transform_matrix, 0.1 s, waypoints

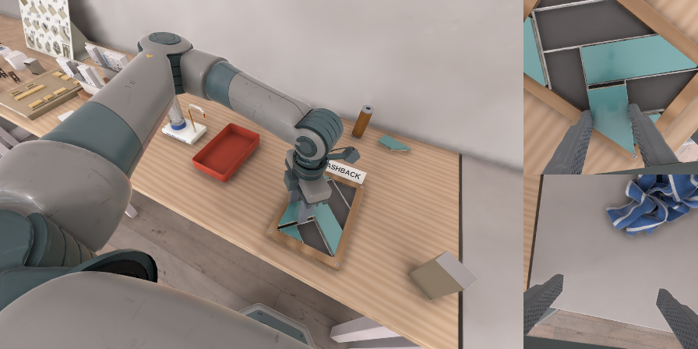R 446 -581 270, 0 0 -100, 0 -100 0, 128. L 429 62 49, 0 0 -100, -76 -65 0, 50. Base. Head 24 52. Camera 123 28 572, 56 25 -79, 41 -91 0
right matrix: 1.000 0.001 -0.002 0.446 0.001 -1.000 0.002 -0.581 -0.002 -0.002 -1.000 0.270; gripper: 0.128
left matrix: 0.652 -0.758 0.001 0.429 -0.758 -0.652 0.002 0.062 -0.001 -0.002 -1.000 0.049; gripper: 0.050
base: 0.000 0.000 0.000
head: 0.419 0.907

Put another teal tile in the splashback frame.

right matrix: 1.000 0.000 -0.001 0.446 0.000 -1.000 0.001 -0.581 -0.001 -0.001 -1.000 0.270
left matrix: 0.649 -0.761 0.000 0.431 -0.761 -0.649 0.000 0.063 0.000 0.000 -1.000 0.039; gripper: 0.040
